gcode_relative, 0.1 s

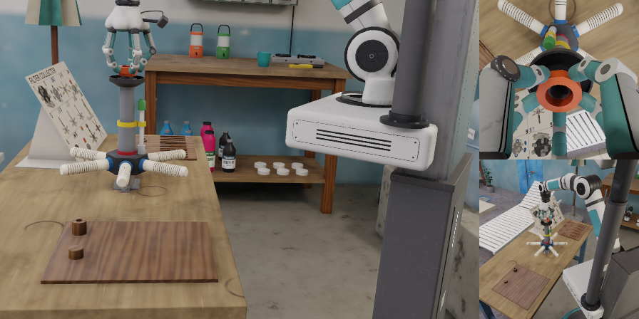R 649 111 306, 0 0 -100, 72 69 0, 44, tips 0 -30 145, 29 -9 146, 18 24 145, -17 24 146, -29 -9 146. Base. Camera -267 1235 482, 44 -85 -27, -88 -47 6

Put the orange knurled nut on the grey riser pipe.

G91 G1 X0.0 Y0.0 Z0.0 A0.0 B0.0 C-8.3 S28.5
M100 (ring) 0.0 -1.0 -1.0
M100 (little) 0.9 0.2 -0.1
